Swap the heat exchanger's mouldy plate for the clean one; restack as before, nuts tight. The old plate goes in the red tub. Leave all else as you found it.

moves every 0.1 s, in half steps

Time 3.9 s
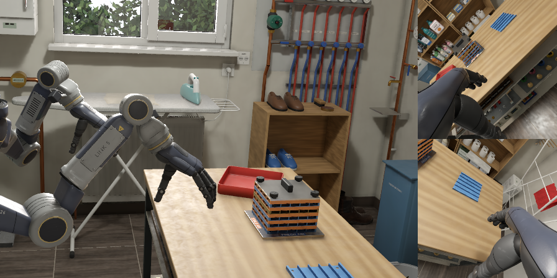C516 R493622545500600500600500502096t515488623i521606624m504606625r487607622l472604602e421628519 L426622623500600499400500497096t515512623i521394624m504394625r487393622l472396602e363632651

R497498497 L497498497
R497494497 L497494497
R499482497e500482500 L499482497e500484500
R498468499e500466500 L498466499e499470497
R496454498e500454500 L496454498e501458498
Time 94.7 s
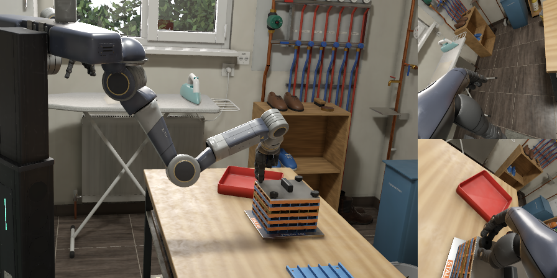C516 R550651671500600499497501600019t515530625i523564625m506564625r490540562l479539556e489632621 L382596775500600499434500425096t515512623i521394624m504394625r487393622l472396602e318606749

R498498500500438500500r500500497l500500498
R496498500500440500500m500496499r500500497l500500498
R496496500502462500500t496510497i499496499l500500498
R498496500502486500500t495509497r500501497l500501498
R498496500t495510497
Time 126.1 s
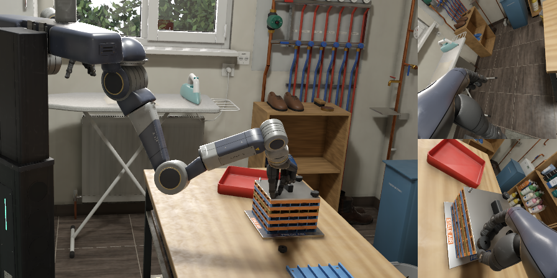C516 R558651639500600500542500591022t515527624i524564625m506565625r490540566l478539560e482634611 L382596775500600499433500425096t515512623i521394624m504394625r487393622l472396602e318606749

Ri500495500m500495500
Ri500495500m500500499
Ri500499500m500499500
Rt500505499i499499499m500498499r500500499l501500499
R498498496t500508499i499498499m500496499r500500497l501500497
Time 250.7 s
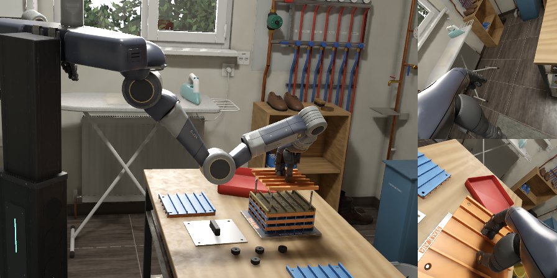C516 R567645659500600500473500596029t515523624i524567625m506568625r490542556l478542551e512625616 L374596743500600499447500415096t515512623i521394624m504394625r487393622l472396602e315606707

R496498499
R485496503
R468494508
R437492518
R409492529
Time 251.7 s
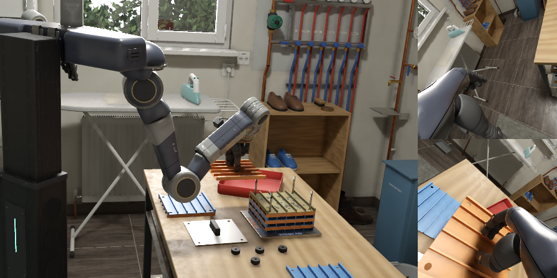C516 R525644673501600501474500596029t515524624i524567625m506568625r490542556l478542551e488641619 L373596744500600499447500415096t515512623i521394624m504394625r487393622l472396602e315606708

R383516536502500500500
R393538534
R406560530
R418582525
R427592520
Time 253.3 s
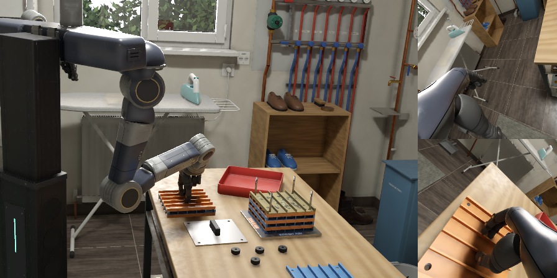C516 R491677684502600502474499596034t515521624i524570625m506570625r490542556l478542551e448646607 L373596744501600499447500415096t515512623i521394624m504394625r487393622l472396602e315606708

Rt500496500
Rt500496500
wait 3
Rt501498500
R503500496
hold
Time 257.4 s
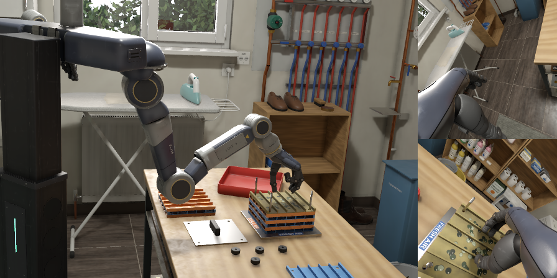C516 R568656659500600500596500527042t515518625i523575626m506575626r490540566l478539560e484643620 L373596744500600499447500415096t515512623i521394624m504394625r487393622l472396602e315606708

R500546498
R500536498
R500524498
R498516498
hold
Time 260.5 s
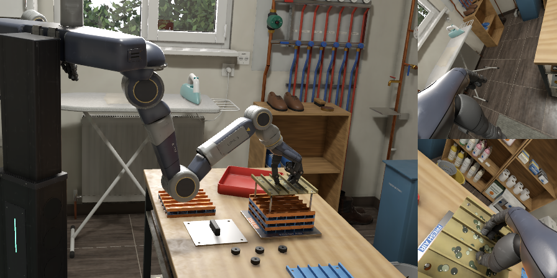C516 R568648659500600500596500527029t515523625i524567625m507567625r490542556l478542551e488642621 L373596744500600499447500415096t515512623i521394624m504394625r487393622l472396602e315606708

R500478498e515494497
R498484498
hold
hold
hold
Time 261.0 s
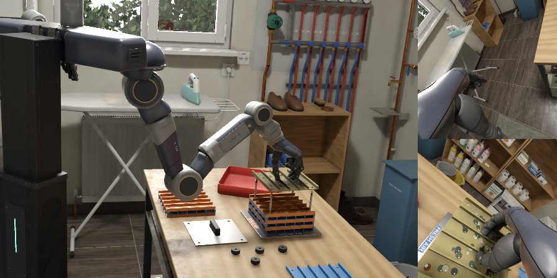C516 R568645659500600500596500527029t515523625i524567625m507567625r490542556l478542551e490641621 L373596744500600499447500415096t515512623i521394624m504394625r487393622l472396602e315606707

R497496514500494500500
R495494534500488500500
R488492569500474500500
R485494599500462500500
R482496621500454498500
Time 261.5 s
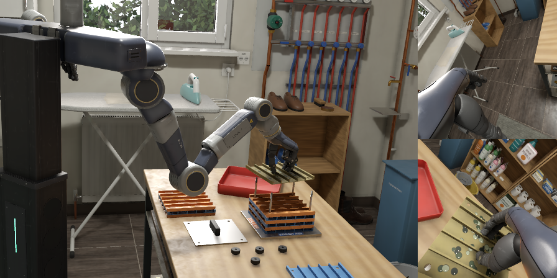C516 R565644677500600499588500548029t515523625i524567625m507567625r490542556l478542551e493639624 L373596744500600499447500415096t515512623i521394624m504394625r487393622l472396602e315606708

R481498629500452500500
R478500630502450500500
R478504630502450500500
R479518626502450498500
R482534623502452498500
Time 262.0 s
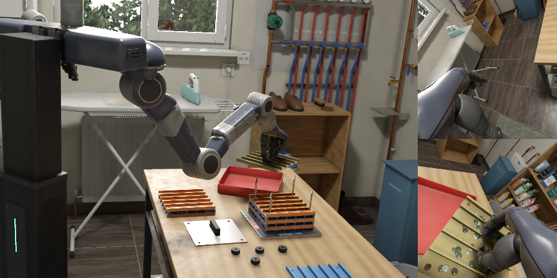C516 R559647712500600499557501582029t515523625i524567625m507567625r490542556l478542551e502631635 L373596744500600499447500415096t515512623i521394624m504394625r487393622l472396602e315606707

R482550621502454498500
R484558615502456500500
R484560601502462500500
R486554581502468498500
R490540551502480498500
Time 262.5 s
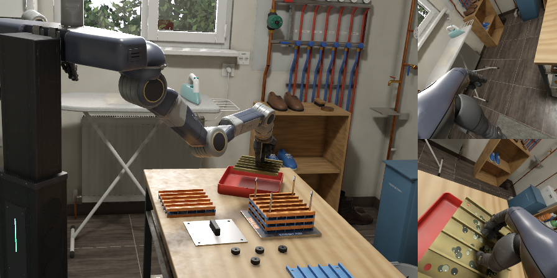C516 R555662739500600499524501597029t515523625i524567625m507567625r490542556l478542551e506619651 L374596744500600499447500415096t515512623i521394624m504394625r487393622l472396602e315606707

R495522524502490498500
R501510504
R500502498
hold
hold
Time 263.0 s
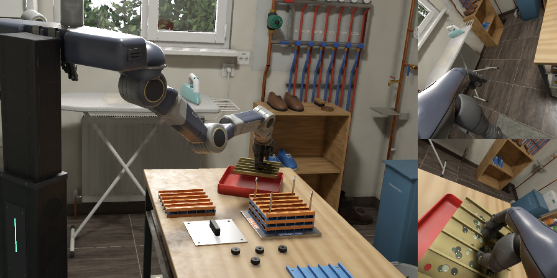C516 R555664741500600500522500598029t515523625i524567625m507567625r490542556l478542551e506616653 L373596744500600499447500415096t515512623i521394624m504394625r487393622l472396602e315606707

R493504493
R486512489
R480528486500500498500
R481540484
R484548487
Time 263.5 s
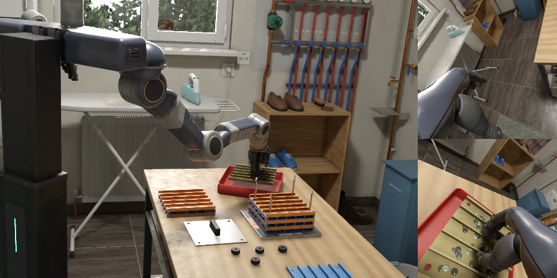C516 R551672739501600500522500598029t515523625i524567625m507567625r490542556l478542551e503622650 L373596744501600499447500415096t515512623i521394624m504394625r487393622l472396602e315606707

R493550495t503520495r499501500
R496544497
R498532498
R498520498
R500510498t502515497i499493499m499494498
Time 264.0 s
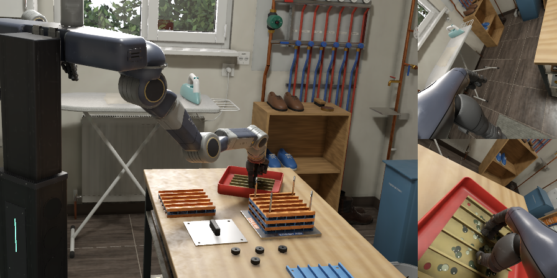C516 R550681739501600500522500598029t515523625i524567625m507567625r489543556l478542551e501623650 L373596744500600499447500415096t515512623i521394624m504394625r487393622l472396602e315606707

R500504498t501505499i499498499m500498499
Rt500499500i500501500m500501500
Rt500498500i500502500m500502500
Rt500497500i500503500m500503500
R499500496t500496500i500504500m500504500
Rt500496500i500506500m500505500r500498503l501498503
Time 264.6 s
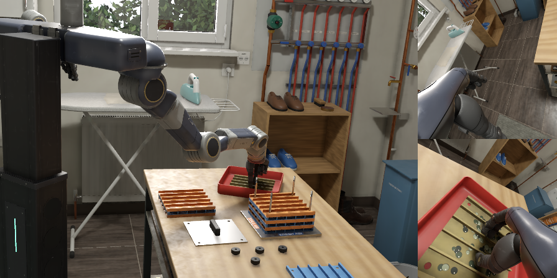C516 R550682739501600500522500598036t515520625i524571625m507571626r489543556l478542551e501623650 L373596744501600499447500415096t515512623i521394624m504394625r487393622l472396602e315606707

Ri500505500r500499503l501497504
Ri499504500r500498507l500499504
Ri499503500r500500504l501498504
Rr500499503
Rr500500502l501499503
Rr500500502
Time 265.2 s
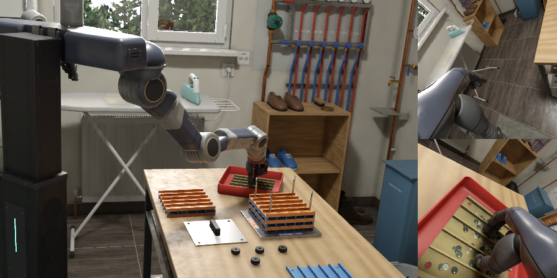C516 R550682738501600500522500598042t515518624i523576625m507574626r490541564l479539558e501623650 L373596744501600499447500415096t515512623i521394624m504394625r487393622l472396602e315606707

Rt500504500i500499500m500498500r500500503l500501502
Rt500511498i500495499m499495498r500500501l500501500
R500498498t501514498i500494499m499494498r500500498l500501499
R500486498t500508499i500496500m500497499r500500498
R501470496t500498500i500501500m500502500r500499500l501500501
R503448484500504500500t499493501i500503501m500504501r500500502l500500501
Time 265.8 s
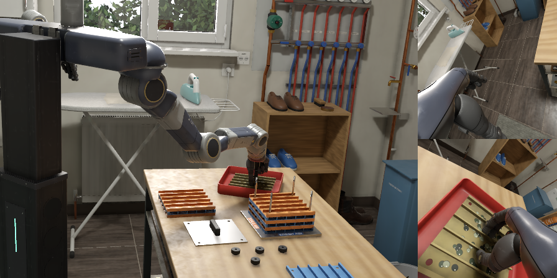C516 R550680738501600500522500598031t516525624i523572625m506571625r490541563l478540557e501623650 L373596744500600499447500415096t515512623i521394624m504394625r487393622l472396602e315606707

R505430466500506500500t500493501m500504501
R510426437500512500500r500500502l500499501e505524454
R518430410500516500500t500498500
R524434390500520502500
R525436383500522502500
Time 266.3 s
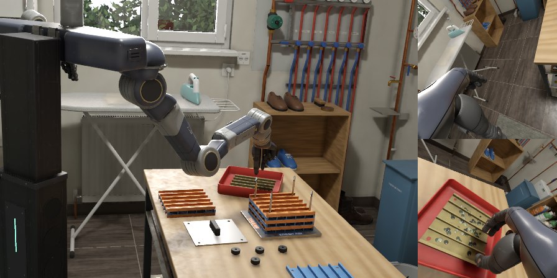C516 R554660720502600500534499594042t515518625i523575626m506575626r490540566l478539560e501631637 L373596744501600499447500415096t515512623i521394624m504394625r487393622l472396602e315606707

R524436378500524502500
R524440376500524502500
R525452374498524502500
R527466371498524502500
R528482369500524502500
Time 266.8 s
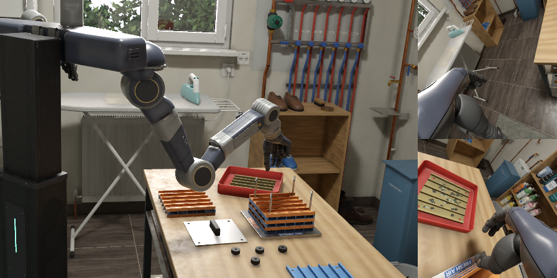C516 R562646687502600500554499584042t515518624i523575626m506575626r490540566l478539560e497636625 L373596744501600499447500415096t515512623i521394624m504394625r487393622l472396602e315606707

R529494365500526502500
R527500363498526502500
R527500363498526502500
R529500365500526502500
R529500365500526500500
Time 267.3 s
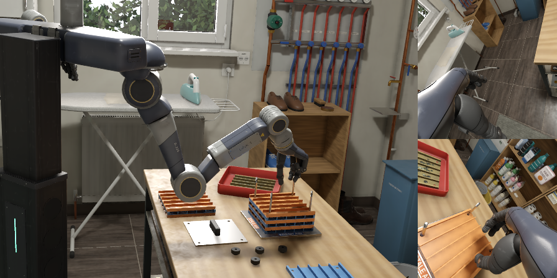C516 R570645651500600500573500568042t515518624i523575626m506575626r490540566l478539560e493639615 L373596744500600499447500415096t515512623i521394624m504394625r487393622l472396602e315606708

R527502365500526500500
R526508367498526500500
R525520370498524500500
R525534372500524500500
R524546376500524500500
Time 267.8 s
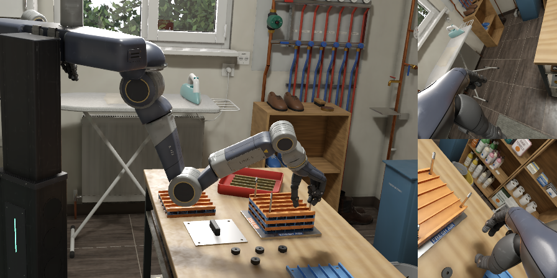C516 R578650615500600500587500549042t515518624i523575626m506575626r490540566l478539560e493640609 L374596743500600499447500415096t515512623i521394624m504394625r487393622l472396602e315606708

R524556378500524500500
R524560380498524500500e501496472
R523560382498522500500
R522556388500522500500
R519552402500520498500
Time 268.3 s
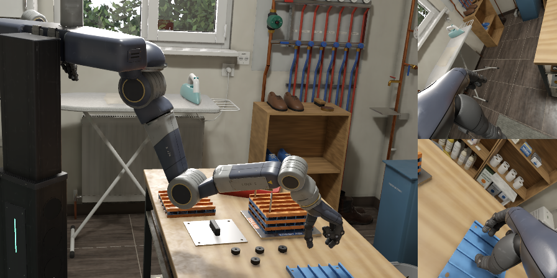C516 R585666583499600501596501529042t515518624i523575626m506575626r490540566l478539560e494638601 L374596743501600499447500415096t515512623i521394624m504394625r487393622l472396602e315606708

R514538431498514498500
R507524463
R503508484498502500500
hold
hold
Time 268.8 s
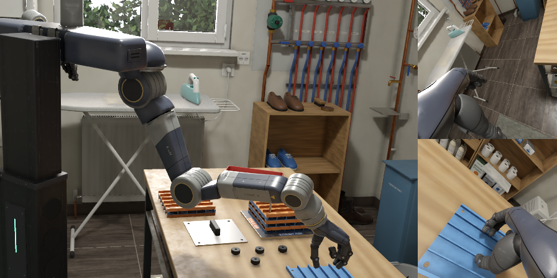C516 R587672573500600500597500523042t515518624i523575626m506575626r490540566l478539560e496636599 L374596744500600499447500415096t515512623i521394624m504394625r487393622l472396602e315606708

hold
hold
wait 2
R498498502
hold
hold
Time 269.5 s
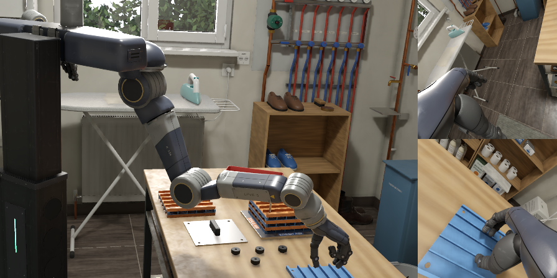C516 R587672574500600500597500523042t515518624i523575626m506575626r490540566l478539560e496636599 L374596743500600499447500415096t515512623i521394624m504394625r487393622l472396602e315606708

hold
R498508498
R498518498
R501532496
R501540496
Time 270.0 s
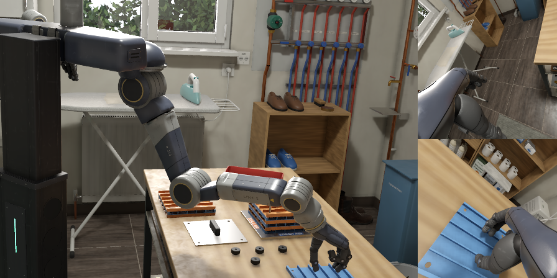C516 R587676573499600500597501523042t515518624i523575626m506575626r490540566l478539560e496636599 L374596743500600499447500415096t515512623i521394624m504394625r487393622l472396602e315606708

R500536498
R498528498
R498518498
R498510498
R498504500
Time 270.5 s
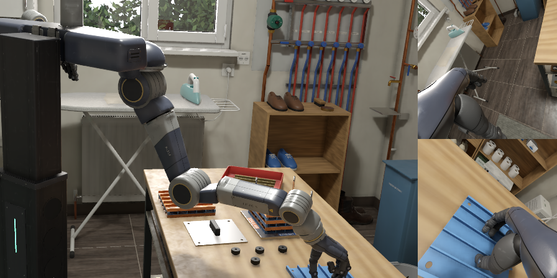C516 R587683573500600500597500523041t515518624i523575626m506575625r490540566l478539560e495637599 L374596744500600499447500415096t515512623i521394624m504394625r487393622l472396602e315606708

hold
hold
Rt500505500i500495500m500496500
Ri500494500m500495500
Rt500505500m500495500
Rt500505500i500493500m500495500
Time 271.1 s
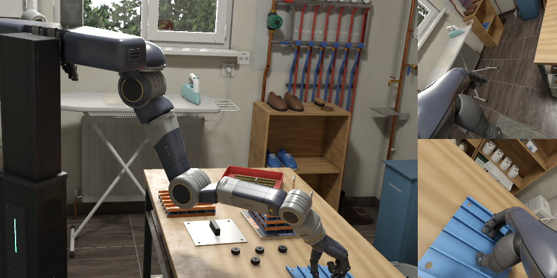C516 R588683573500600500597500523034t515522624i523571626m506571625r490540566l478539560e495637599 L374596744500600499447500415096t515512623i521394624m504394625r487393622l472396602e315606708

Ri500493500m500495500
Rt500501500i500498500m500499500
Rt500507498i500496498m500497498r500500499
Rt501514497i499493498m500495498r500500497l501501498
Rt502519495i499491497m500492497
R498500500500500500500t502517496r500500497l501501497
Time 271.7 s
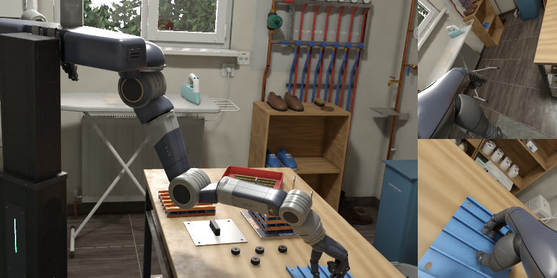C516 R588683573500600500597500523029t515524624i524568626m506569625r490540564l479539558e495637599 L374596744500600499447500415096t515512623i521394624m504394625r487393622l472396602e315606708

R498494500t502517495i499490497m500492497r500500497
R498480500i499490498l501500498
R498468498r500500497l500500498
R498466498
R498472500r500501497l500500498
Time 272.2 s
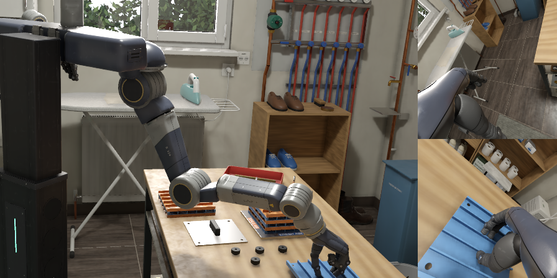C516 R587678573500600500597500523029t515524624i524568626m507568625r490540560l479540555e495637599 L374596743500600499447500415096t515512623i521394624m504394625r487393622l472396602e315606708

R498484500
Rt502517496r500501497l500501498
R498498498
hold
Rr500501499l500501498
hold
R497492506
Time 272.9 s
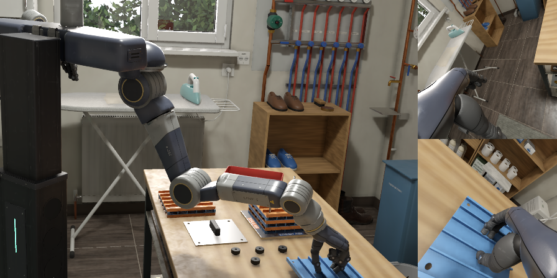C516 R587676573500600500597500523029t515524624i524568626m507568625r490542557l478541551e496637599 L374596743500600499447500415096t515512623i521394624m504394625r487393622l472396602e315606708

R495480515r500501499
R491460537
R486440562
R479426584
R477416595502498500500
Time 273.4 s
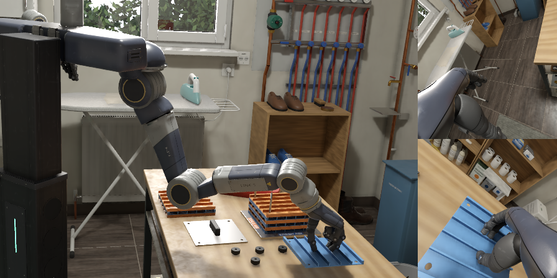C516 R585664586501600500597500523029t515524624i524568626m507568625r490543556l478542551e493639604 L374596743500600499447500415096t515512623i521394624m504394625r487393622l472396602e315606708

R476416599
R476420601
R475434607
R473452615502498500500
R472472621
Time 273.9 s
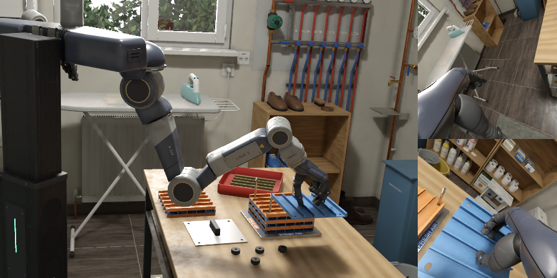C516 R578645615501600500597499524029t515524624i524568626m507568625r490543556l478542551e492640611 L374596743500600500447500415096t515512623i521394624m504394625r487393622l472396602e315606708

R473488625
R471498629e488504522
R471500629502498500500
R473500615
R477504597
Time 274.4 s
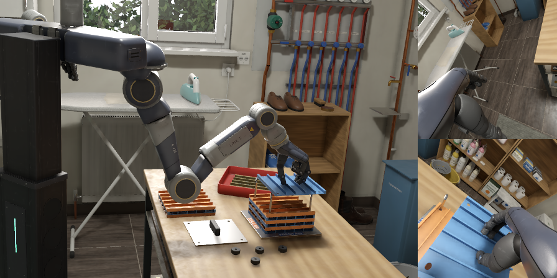C516 R570644649501600501597499525029t515524624i524568626m507568625r490543556l478542551e489641618 L374596744500600499447500415096t515512623i521394624m504394625r487393622l472396602e315606707

R485506568500498500500
R493508535
R498506512
hold
hold
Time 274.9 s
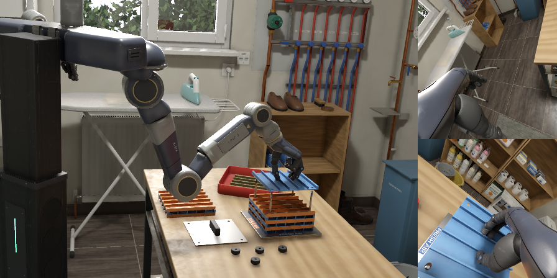C516 R568646660501600501597499526029t515524624i524568626m507568625r490543556l478542551e489641620 L373596744500600499447500415096t515512623i521394624m504394625r487393622l472396602e315606707

hold
hold
hold
R499498496
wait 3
R500502498
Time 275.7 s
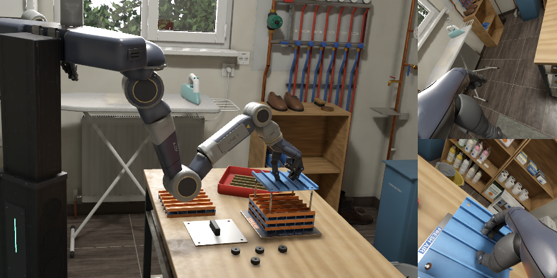C516 R568646659501600501597499526029t515524624i524568626m507568625r490543556l478542551e489641620 L373596744500600499447500415096t515512623i521394624m504394625r487393622l472396602e315606707

R500506498
R500510498
R498512498
R498510498
R500506498
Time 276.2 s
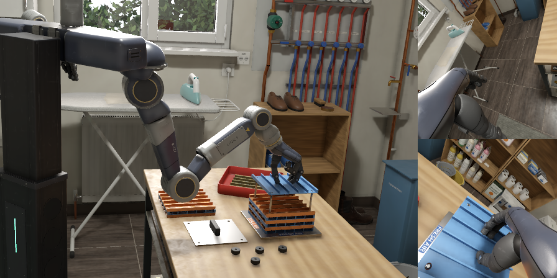C516 R568648659500600501597499526029t515524624i524568626m507568625r490543556l478542551e487642620 L374596744500600499447500415096t515512623i521394624m504394625r487393622l472396602e315606707

hold
R498500498
hold
hold
R500504498
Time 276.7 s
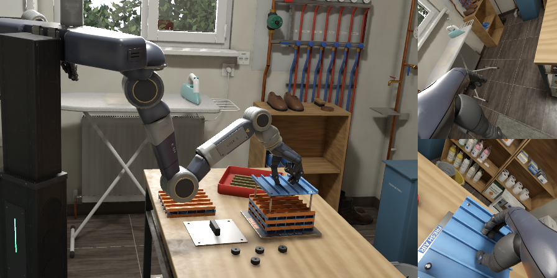C516 R568649659501600501597499526029t515524624i524568626m507568625r490543556l478542551e487642620 L373596744500600499447500415096t515512623i521394624m504394625r487393622l472396602e315606707

R500510500
R498512500
R498510498t503517496m499492498
R500508498
R500504500
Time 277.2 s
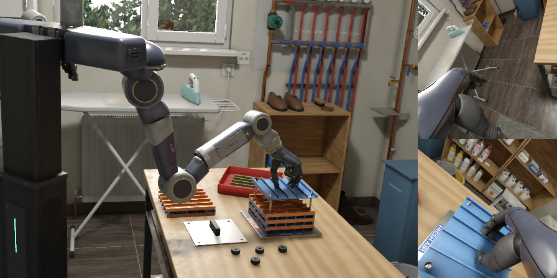C516 R568652659500600501597499526029t516524624i524568626m506568625r490543556l478542551e485642619 L373596744500600499447500415096t515512623i521394624m504394625r487393622l472396602e315606707

R498502500
R496502499
R498502498
R499502496
R501502496
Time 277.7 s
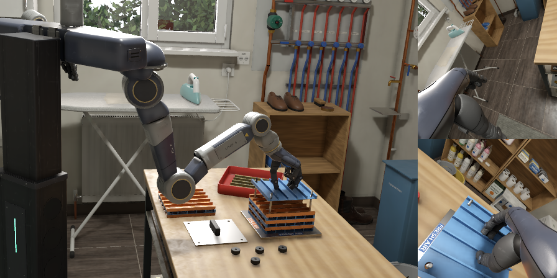C516 R568653659501600501597499526029t516524624i524568626m506568625r490543556l478542551e485643619 L374596744500600499447500415096t515512623i521394624m504394625r487393622l472396602e315606707

hold
R500500498
hold
hold
R498506500
R498514500
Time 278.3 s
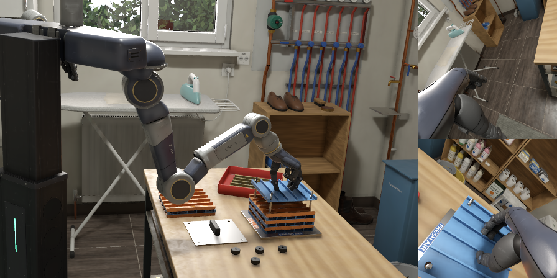C516 R568654659501600501597499526029t516524624i524568626m506568625r490543556l478542551e484643619 L373596744500600499447500415096t515512623i521394624m504394625r487393622l472396602e315606707

R498526498
R500532498500498498500
R500534498
R498530498
R498520498
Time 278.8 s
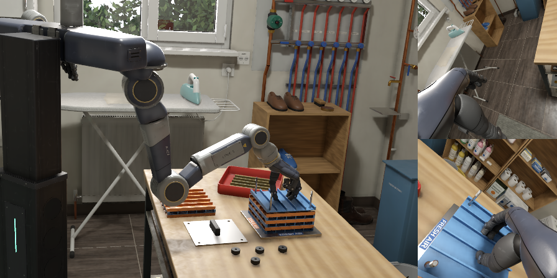C516 R568662659501600501596499527029t516524624i524568626m506568625r490543556l478542551e480644618 L373596744500600499447500415096t515512623i521394624m504394625r487393622l472396602e315606707

R498510498t501513497i499492498m500495498
R498504498t500505499i500497499m500498499
Rt500499500i500501500m500501500
Rt500498500i500502500m500502500
Rt500496500i500503500m500503500
Rt500496500i500504500m500504500
Rt500496500i500503500m500503500
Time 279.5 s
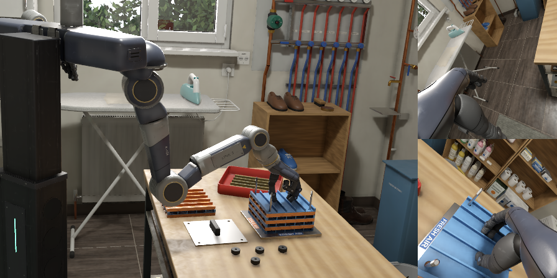C516 R568663659501600501596499527035t516521624i524572626m506572625r490543556l478542551e479644618 L373596744500600499447500415096t515512623i521394624m504394625r487393622l472396602e315606707

hold
Rt500497500
hold
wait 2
R500486498t500497501i500503500m500502500r500499502l500499501
R500468498r500497503l501498505
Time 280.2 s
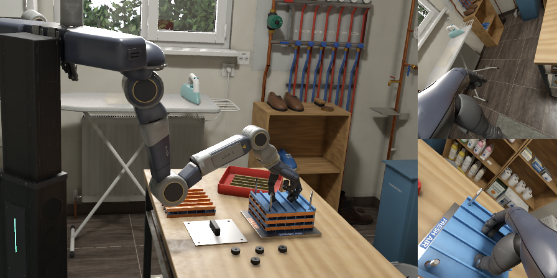C516 R568662659501600501596499527041t516517624i524574626m506573625r490542556l478541551e480644618 L373596744500600499447500415096t515512623i521394624m504394625r487393622l472396602e315606707

R498444500500498500500t499500501i500502500r500498506l500499504
R492428500500494500500t499502500r500499504l501498504
R470432508500482500500r500500503l501499504
R442448517500466502500r500500502l501499504
R407470529500446502500r500500502l500501503
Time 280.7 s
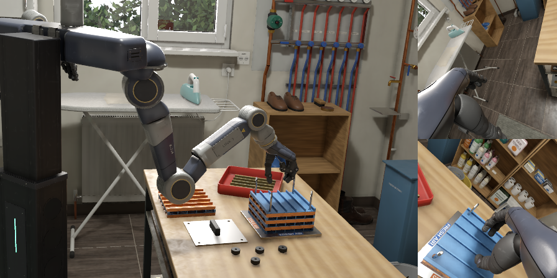C516 R561647661501600501592499540043t515518625i524576626m507575625r490540562l479539557e484643619 L374596744500600499447500415096t515512623i521394624m504394625r487393622l472396602e315606707

R380488538500430502500r500500502l500500502
R368498541500422502500r500500502l500500501
R365504543500420500500r500500502
R368518541500422500500r500500502
R372532540500424502500
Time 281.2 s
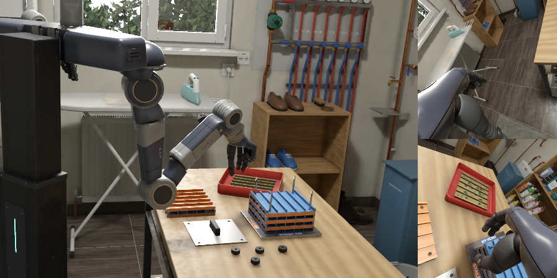C516 R527647672501600500545499589042t515518625i524576626m506575625r490540565l479539559e470647616 L373596744500600499447500415096t515512623i521394624m504394625r487393622l472396602e315606707

R378550539500428502500
R382564538500430502500
R391566534500434502500
R405562528500444502500
R433546519500460500500
